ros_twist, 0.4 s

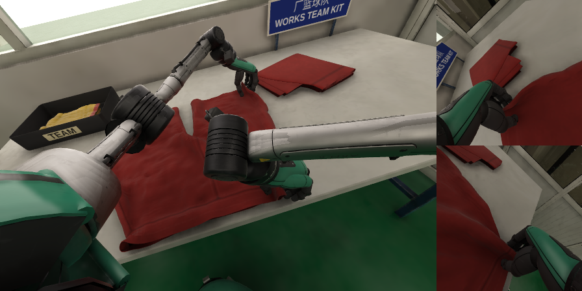R 395 87 817, -1 3 -100, 81 -59 -2, 12, tips 14 29 125, 21 56 125, 4 56 125, -13 56 122, -28 60 109. L 732 314 816, -3 0 -100, -76 66 2, 20, tips 15 -27 125, 21 -61 126, 4 -62 125, -12 -59 121, -28 -61 109. Base. Head 33 33. Camera 195 48 1163, 52 46 -72, 52 -84 -15

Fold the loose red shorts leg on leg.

right_twist: {linear: {x: -0.005, y: 0.004, z: 0.000}, angular: {x: 0.00, y: 0.00, z: 0.00}}
right_gripper: {position: 0.000}
right_thumb: {thumb_x: 0.002, thumb_y: -0.005, thumb_z: -0.001}
right_index: {index_x: 0.001, index_y: -0.015, index_z: -0.002}
right_middle: {middle_x: 0.000, middle_y: -0.015, middle_z: -0.001}
right_ring: {ring_x: 0.000, ring_y: -0.016, ring_z: 0.001}
right_little: {little_x: 0.001, little_y: -0.015, little_z: 0.000}
left_twist: {linear: {x: -0.005, y: 0.005, z: -0.002}, angular: {x: 0.00, y: 0.00, z: 0.00}}
left_gripper: {position: 0.002}
left_thumb: {thumb_x: -0.001, thumb_y: -0.014, thumb_z: 0.001}
left_index: {index_x: 0.000, index_y: 0.018, index_z: 0.001}
left_middle: {middle_x: 0.000, middle_y: 0.017, middle_z: 0.001}
left_ring: {ring_x: 0.000, ring_y: 0.015, ring_z: 0.000}
left_little: {little_x: 0.002, little_y: 0.019, little_z: 0.000}
cmd_vel: {linear: {x: 0.000, y: 0.000}, angular: {z: 0.000}}
head: {pan: 0.00, tilt: 0.00}
